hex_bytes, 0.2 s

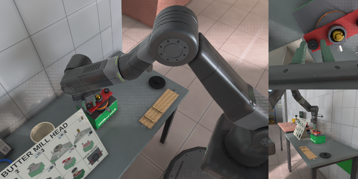R -171 723 487, 0 100 0, 86 0 50, 31. Base. Camera 868, 2 78 62, 100 -3 0

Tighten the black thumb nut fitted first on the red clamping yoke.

8047FB801802801322B88800800800
